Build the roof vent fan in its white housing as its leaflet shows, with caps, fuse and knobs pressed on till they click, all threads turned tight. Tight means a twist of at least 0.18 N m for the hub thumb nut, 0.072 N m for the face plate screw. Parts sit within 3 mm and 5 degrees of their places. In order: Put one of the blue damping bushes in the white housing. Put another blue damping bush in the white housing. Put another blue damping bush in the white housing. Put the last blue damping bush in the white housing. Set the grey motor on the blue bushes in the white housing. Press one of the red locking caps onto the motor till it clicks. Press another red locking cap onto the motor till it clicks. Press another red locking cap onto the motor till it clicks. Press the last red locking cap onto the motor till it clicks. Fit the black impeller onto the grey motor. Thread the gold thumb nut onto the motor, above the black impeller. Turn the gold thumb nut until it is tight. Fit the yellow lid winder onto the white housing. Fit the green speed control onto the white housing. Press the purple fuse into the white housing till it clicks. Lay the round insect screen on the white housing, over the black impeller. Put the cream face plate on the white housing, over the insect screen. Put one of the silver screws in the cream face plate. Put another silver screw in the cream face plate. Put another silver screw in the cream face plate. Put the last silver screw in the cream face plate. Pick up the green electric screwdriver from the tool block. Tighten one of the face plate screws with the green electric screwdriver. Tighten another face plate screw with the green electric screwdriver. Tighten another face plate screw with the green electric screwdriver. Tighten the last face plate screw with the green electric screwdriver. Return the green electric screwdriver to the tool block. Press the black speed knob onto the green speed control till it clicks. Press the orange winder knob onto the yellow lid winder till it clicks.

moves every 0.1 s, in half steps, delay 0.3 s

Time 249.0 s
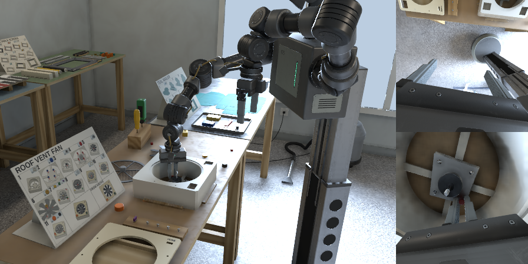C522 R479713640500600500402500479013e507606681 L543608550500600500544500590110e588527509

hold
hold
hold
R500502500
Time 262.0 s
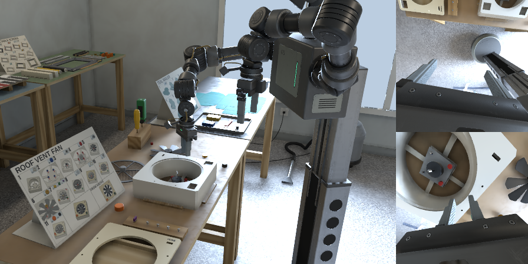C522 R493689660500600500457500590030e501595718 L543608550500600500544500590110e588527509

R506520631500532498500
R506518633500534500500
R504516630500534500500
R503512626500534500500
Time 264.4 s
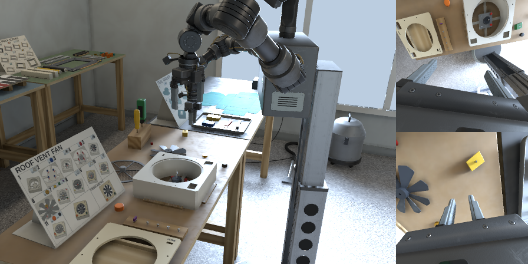C522 R501694762500600500546500589030e542593795 L489608581500600500571500571110e518527527

R503496495 L508498494 B503500498
L510498492 B500500515
B500500529
R497500495 L499502494 B500500542
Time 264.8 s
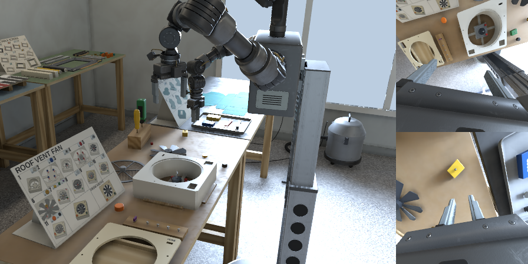C522 R503694769500600499552501586030e546593799 L479608590500600499575500566110e506527534

B501500554
R494502499 L497502497 B501500563
R499498498 B501500569
B501500572
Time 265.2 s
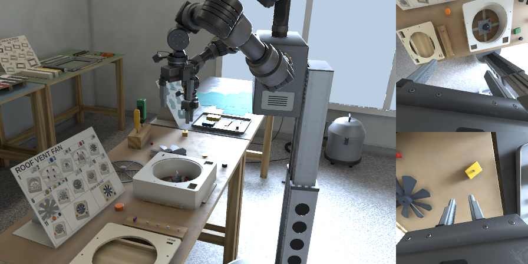C522 R489694757500600500541501591030e528593792 L488608576500600500567500574110e520527524

L507498497 B501500575
B500500572
B500500567
B501500560
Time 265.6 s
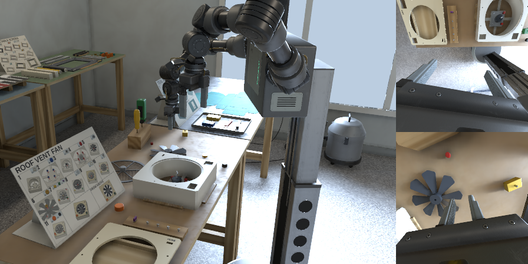C522 R467694731500600500521500598030e498593774 L506608554500600500549500587110e548527510

L499498504 B501500551
B501500539
B500500526
R501500504 L497500503 B500500512
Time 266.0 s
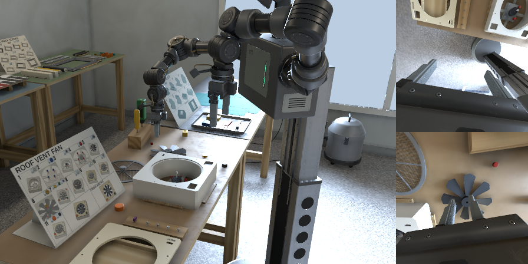C522 R454694707500600500502500600030e476593754 L524608540500600500532500595110e574527505

hold
hold
R500502502
hold
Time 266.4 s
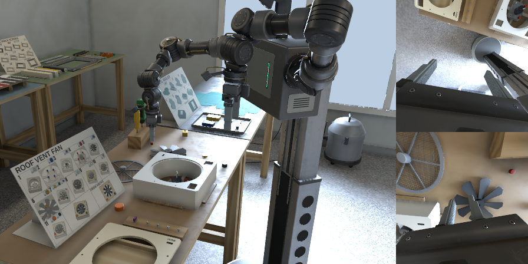C522 R451694700500600500497500600030e471593749 L529608537500600500528500596110e581527504

hold
hold
hold
hold
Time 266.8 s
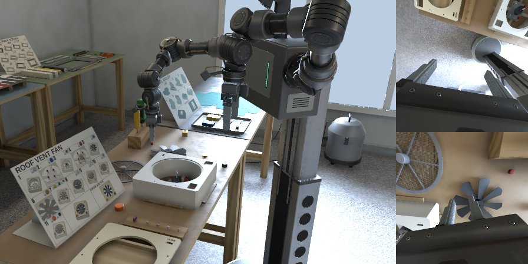C522 R451694700500600500497500600030e471593749 L529608537500600500528500596110e580527504

R510504521500514500500
R521510542500528500500
R533514571500542500500
R537518595500550500500
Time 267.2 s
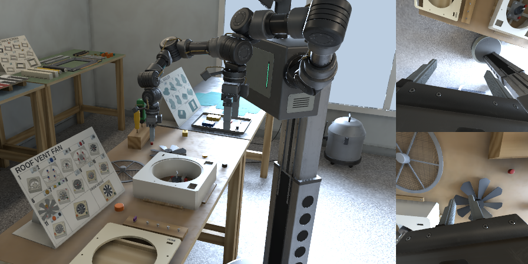C522 R452694702500600500501500600030e472593750 L529608537500600500528500596110e580527504

R539518614500550500500
R534518625500546500500
R526518627500538500500
R518518625500532500500
